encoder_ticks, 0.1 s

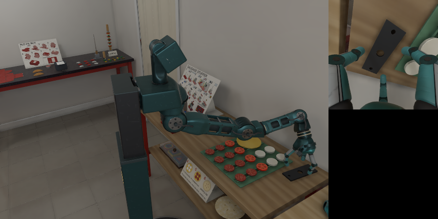R joints 6 67 37 -39 -93 -109, 675 -135 45, 0 0 -100, -12 99 0, 98, tips 0 -57 152, 49 28 152, -50 29 152. Torso joints 513. Base. Camera -172 -958 906, 19 87 -46, 97 -24 -5
2120,2811,2468,1607,993,809,98,0,-57,152,49,28,152,-50,29,152,513,0,0,2048

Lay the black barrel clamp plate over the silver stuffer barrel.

2120,2807,2469,1607,996,811,98,0,-58,152,49,28,152,-50,29,152,513,0,0,2048
